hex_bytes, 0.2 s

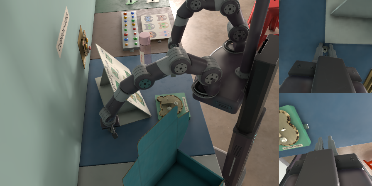R 133 1129 1305, 0 100 0, -3 0 100, 20. L -232 1204 961, -7 93 36, 98 0 18, 21. Base. Camera 1229, -5 70 71, 100 6 0

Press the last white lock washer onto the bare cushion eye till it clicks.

800800800800800800CA77E980383F800800800C6C800800800
